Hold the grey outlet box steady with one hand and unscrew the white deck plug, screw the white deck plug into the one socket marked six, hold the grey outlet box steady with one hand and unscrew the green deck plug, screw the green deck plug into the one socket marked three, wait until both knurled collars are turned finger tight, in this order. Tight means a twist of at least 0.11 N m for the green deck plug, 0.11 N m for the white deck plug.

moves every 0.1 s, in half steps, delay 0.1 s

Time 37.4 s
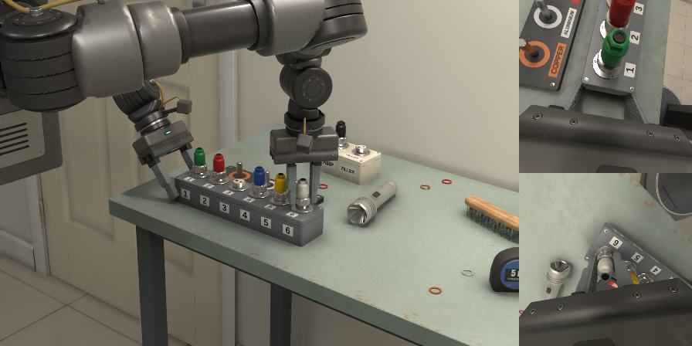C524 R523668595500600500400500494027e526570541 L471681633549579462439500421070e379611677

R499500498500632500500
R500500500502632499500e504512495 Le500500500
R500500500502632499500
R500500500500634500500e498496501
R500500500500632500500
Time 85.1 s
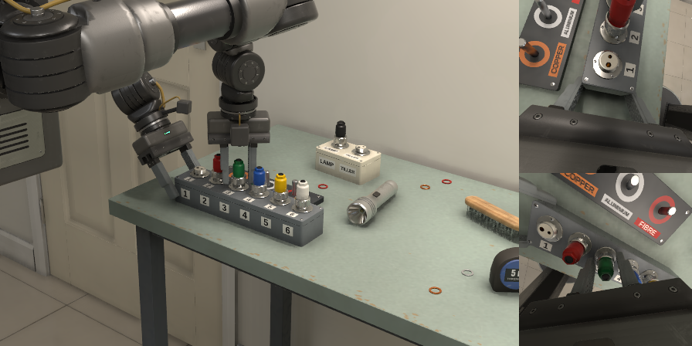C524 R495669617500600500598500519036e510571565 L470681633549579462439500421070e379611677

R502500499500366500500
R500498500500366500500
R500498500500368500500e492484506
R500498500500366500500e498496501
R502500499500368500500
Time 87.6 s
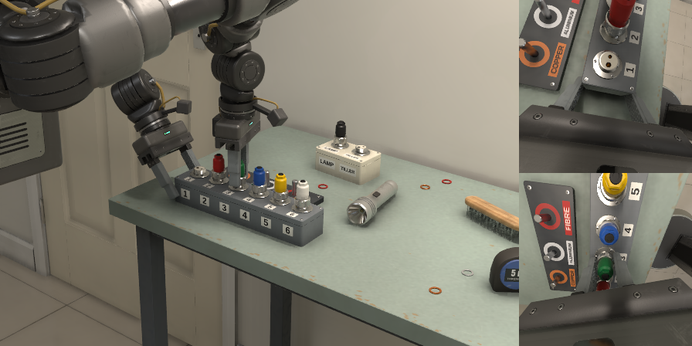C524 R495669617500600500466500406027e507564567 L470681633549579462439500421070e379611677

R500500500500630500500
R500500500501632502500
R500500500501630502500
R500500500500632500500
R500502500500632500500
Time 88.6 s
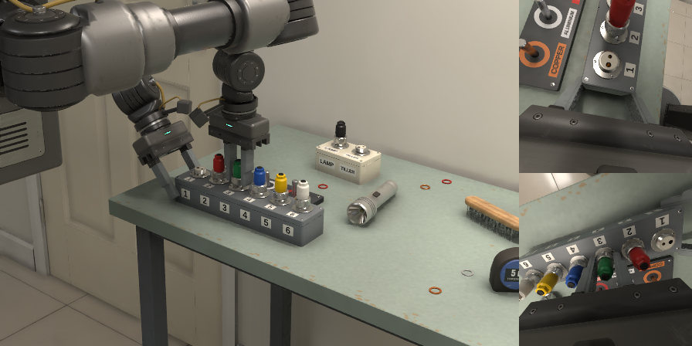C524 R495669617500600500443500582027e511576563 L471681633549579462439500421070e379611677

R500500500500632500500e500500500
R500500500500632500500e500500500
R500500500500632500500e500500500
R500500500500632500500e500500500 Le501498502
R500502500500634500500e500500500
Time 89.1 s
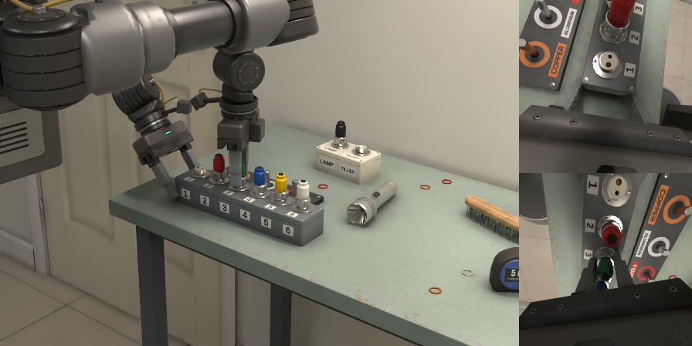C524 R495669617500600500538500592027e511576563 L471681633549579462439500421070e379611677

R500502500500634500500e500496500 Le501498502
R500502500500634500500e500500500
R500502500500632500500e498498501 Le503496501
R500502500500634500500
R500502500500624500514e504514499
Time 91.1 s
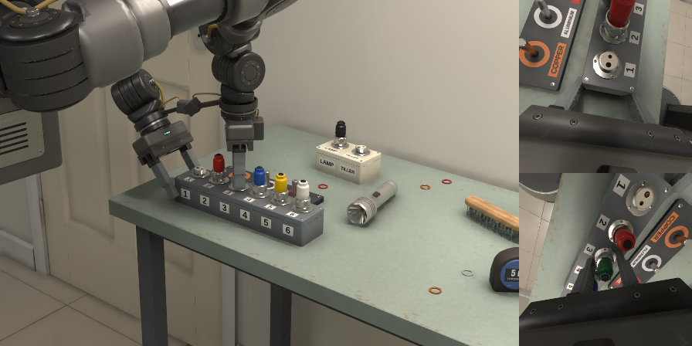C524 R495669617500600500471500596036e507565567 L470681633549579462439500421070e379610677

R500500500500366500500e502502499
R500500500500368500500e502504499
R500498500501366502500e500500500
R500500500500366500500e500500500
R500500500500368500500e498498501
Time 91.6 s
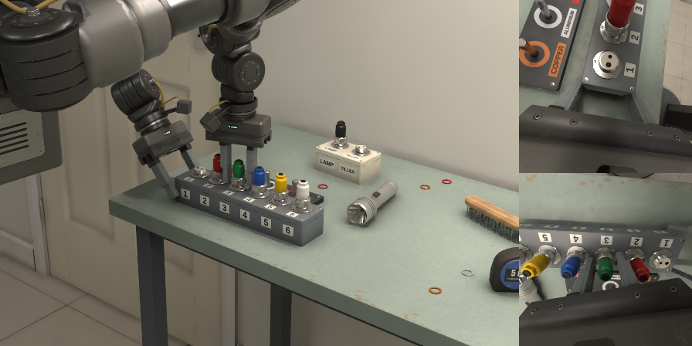C524 R495669617500600500401500516036e507565567 L470681633549579462439500421070e379610677

R499500498500366500500e498498501
R500500500500366500500e500500500
R500500500500368500500e502502499
R500500500500374500464e500500500
R502498499500416500500
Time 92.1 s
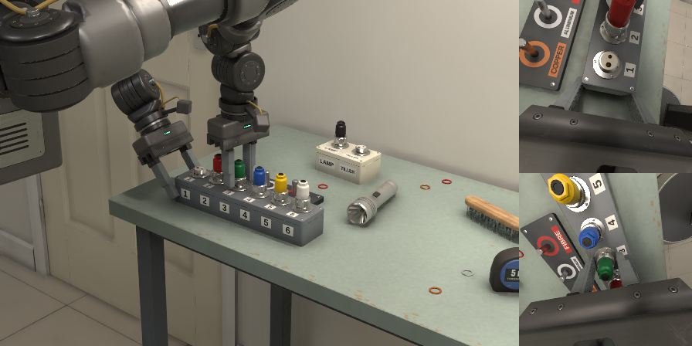C524 R495669617500600500434500425036e507565567 L471681633549579462439500421070e379610677

hold
hold
R498500501500500500500
hold
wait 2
R500500500500550500500
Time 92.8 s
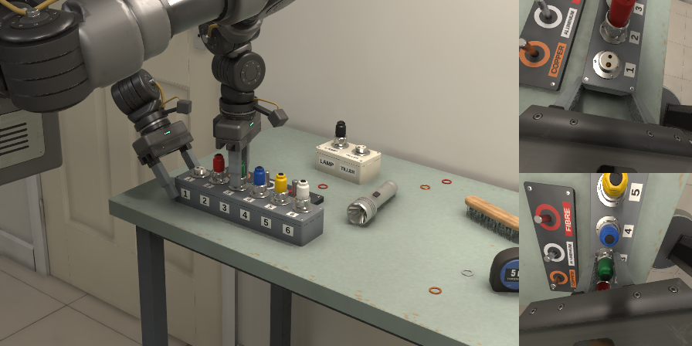C524 R495669617501600500466500406027e506564567 L470681633549579462439500421070e379610677

R500500500501598502500
R500500500501630502500
R500500500500632500500
R500500500500632500500
R500500500500632500500
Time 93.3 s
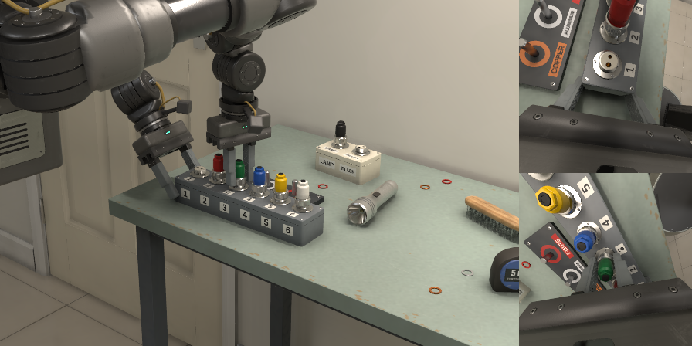C524 R495669617500600500407500463027e510571565 L471681633549579463439500421070e379610677

R500500500500634500500
R500500500500632500500e508526494
R500500500500634500500e503512498
R500500500500632500500e499500498
R500500500500634500500e503500501
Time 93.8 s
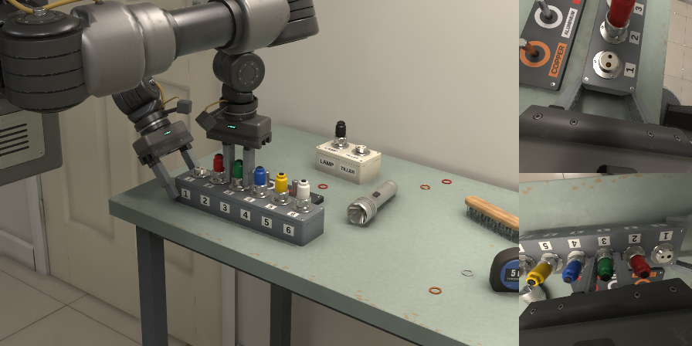C524 R495669617500600500419500558027e511576563 L471681633549579463439500421070e379610677

R502500499502632499500e500496500 Le500500500
R502500499500632500500e502500499
R502500499500632500500e502500499
R502500499500632500500e502502499
R502500499500632500500e502502499
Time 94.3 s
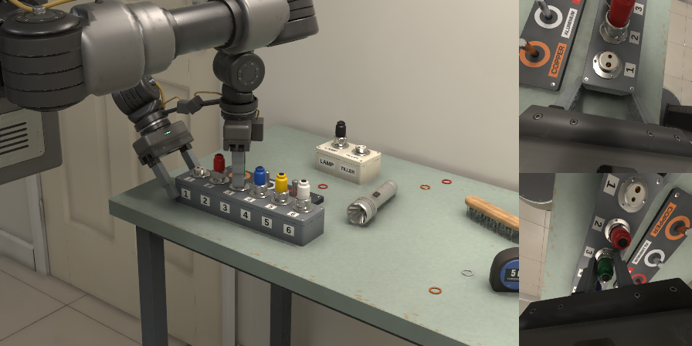C524 R495669617500600500527500596027e511576563 L471681633549579463439500421070e379610677

R502500499500632500500e500496500 Le500496500
R502500499500628500500e502502499
R501500497500612500500e500496500 Le503500501
R501500497500590500500e500496500 Le500500500
R501500497500576500500
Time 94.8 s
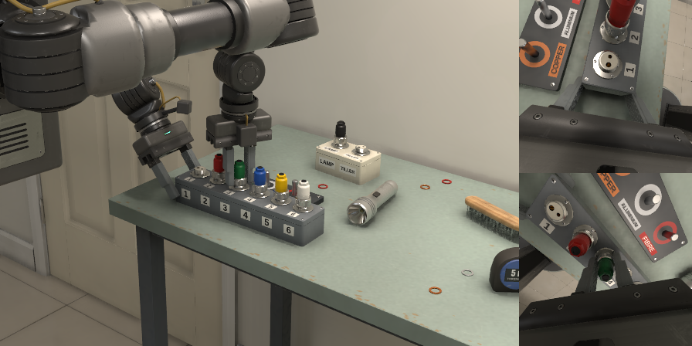C524 R495669617500600500594500534027e511576563 L471681633549579463439500421070e379610677

R501500497500570500500
R500500500500548500500
hold
hold
hold
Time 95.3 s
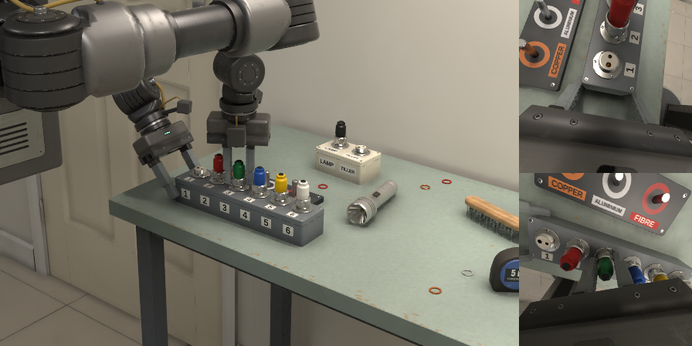C524 R495669617500600500599500489027e511577563 L471681633549579462439500421070e379610677

R500500500500502500514 L499500498500498500516
R500500500500502500509
hold
L500500500500500500500
R500500500
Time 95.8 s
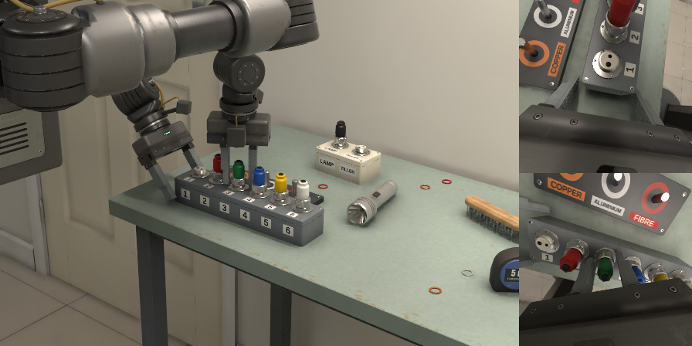C524 R495669617500600500599500488036e511577563 L470681633549579463439500421086e379610677

hold
R500494500e499484503 L500494500
R500480500e495464503 L500482500
R500460500e499452498 L497466502
R499442498 L492452506
R499426498500500500524e500442493 L485440510
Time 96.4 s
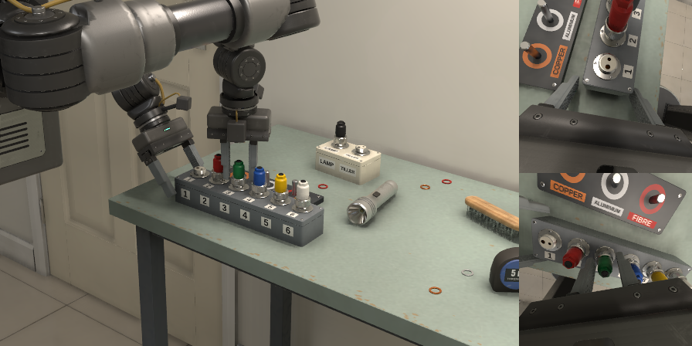C524 R495666617500600500599500488036e511572563 L470678633549579463439500421086e379609678

R500414500e494424495 L480428516
R499416498e491424494 L472428522
R499422498e490434492 L465434527
R500432500e489440491 L467444526
R501446502e487448495 L472454522
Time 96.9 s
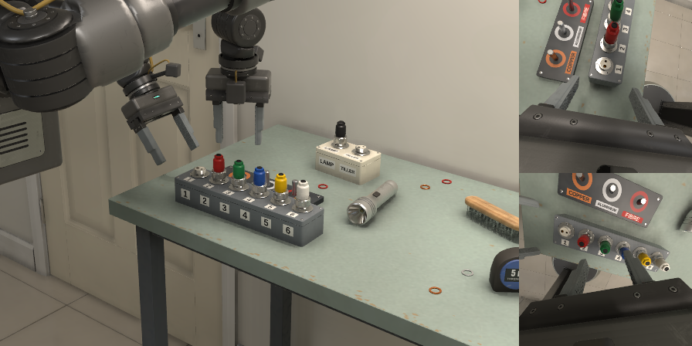C524 R495645617500600501599500488060e510553560 L464661638549579463439501421086e371597684

R500466500 L480472514
hold
hold
hold
hold
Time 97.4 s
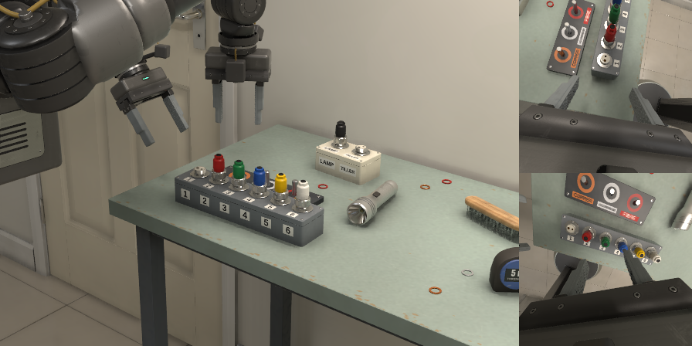C524 R495639617500600500599500488060e508549560 L460656641549579463439500421086e368595685

hold
hold
hold
hold
hold
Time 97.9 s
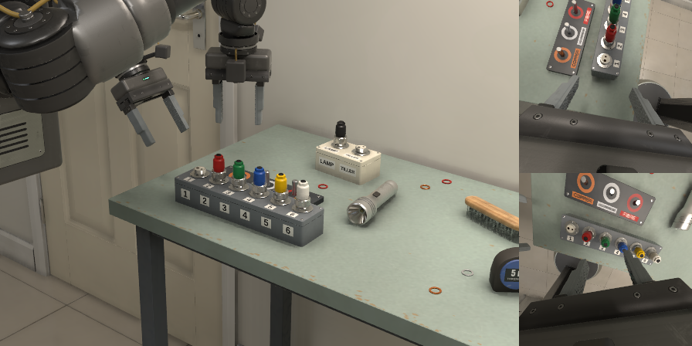C524 R495639617500600500599500488060e508549560 L460656641549579463439500421086e368595685

hold
hold
hold
hold
hold
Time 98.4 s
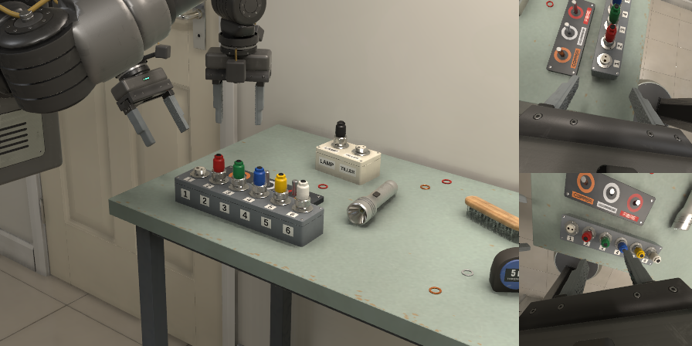C524 R495639617500600500599500488060e508549560 L461656641549579463439500421086e368595685

hold
hold
hold
hold
hold
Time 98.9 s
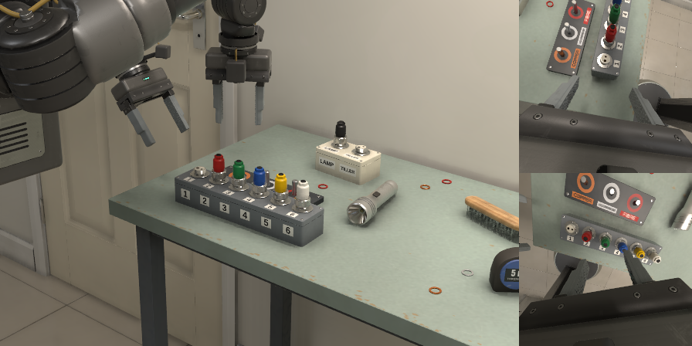C524 R495639617500600500599500488060e508549560 L461656641549579463439500421086e368595685

done
